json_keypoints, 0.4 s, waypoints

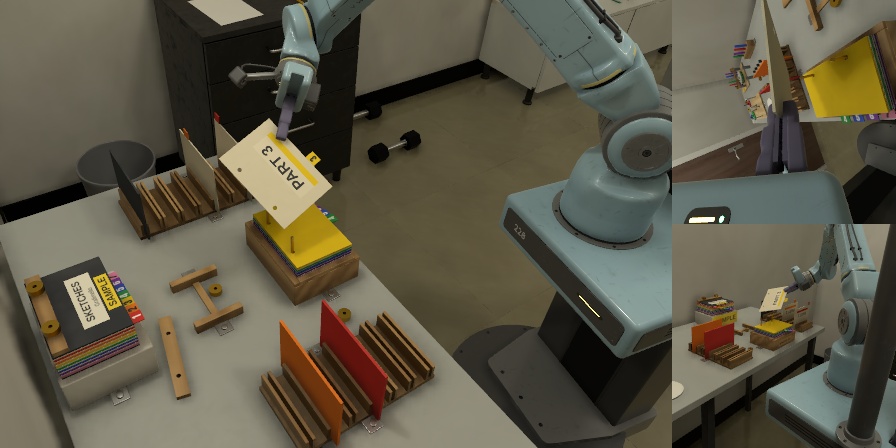R 557 -240 982, 48 70 -53, -5 -58 -81, 1. Base. Camera 806 508 1507, -32 -67 -67, -92 39 5
{"arm": {"points": [499.5, -323.8, 1045.0, 557.8, -233.9, 990.0, 556.7, -245.9, 973.1]}, "base": [0.0, 0.0, 0.000]}

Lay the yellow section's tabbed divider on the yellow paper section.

{"arm": {"points": [439.2, -309.5, 963.5, 520.4, -221.5, 950.3, 517.8, -224.4, 930.7]}, "base": [0.1, 0.0, 0.000]}
